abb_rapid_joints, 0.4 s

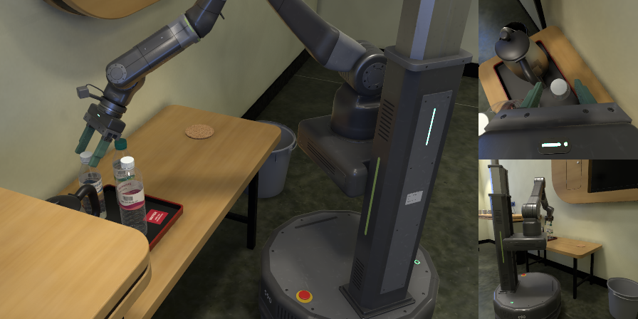R joints -82 59 62 31 29 131, 159 724 706, -17 57 -80, 95 30 1, 64. Torso joints 298. Camera -1026 803 1408, 78 -32 -53, -37 -93 2
MoveAbsJ [-82.2,58.9,62.0,31.2,28.8,131.1], vmax, fine, tool0;
g_MoveTo 64.3;
Set_torso [297.8];

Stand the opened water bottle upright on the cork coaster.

MoveAbsJ [-82.2,58.8,62.0,31.0,28.8,131.3], vmax, fine, tool0;
g_MoveTo 24.3;
